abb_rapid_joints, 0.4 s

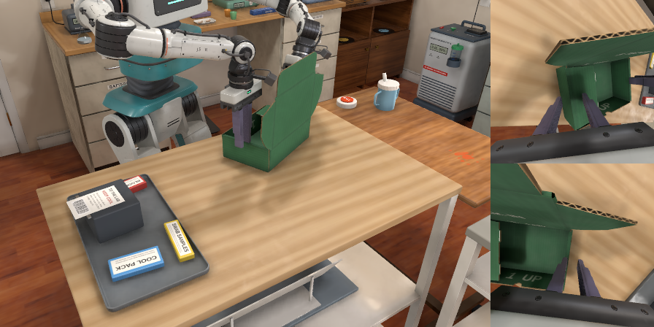R joints 90 31 -102 92 89 -77 58, 488 -140 87, 1 0 -100, 4 -100 0, 25. L joints 65 45 -75 97 90 -67 48, 475 114 77, 2 -46 -89, 4 -89 46, 50. Torso joints 371. Base. Camera 1142 -991 695, -51 67 -54, 80 60 -1
T_ROB_R: MoveAbsJ [89.7,31.4,-102.3,91.6,89.2,-77.3,58.1], vmax, fine, tool0;
T_ROB_R: g_MoveTo 25.3;
T_ROB_L: MoveAbsJ [64.6,45.2,-75.1,96.7,89.9,-67.5,48.0], vmax, fine, tool0;
T_ROB_L: g_MoveTo 50.1;
Set_torso [370.8];
Set_base [0.0,0.0,0.0];

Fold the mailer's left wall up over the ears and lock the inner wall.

T_ROB_R: MoveAbsJ [89.0,30.9,-102.8,91.4,88.7,-76.6,58.4], vmax, fine, tool0;
T_ROB_R: g_MoveTo 26.1;
T_ROB_L: MoveAbsJ [70.5,33.3,-82.7,93.1,78.4,-78.5,60.8], vmax, fine, tool0;
T_ROB_L: g_MoveTo 48.2;
Set_base [0.0,-0.1,0.0];
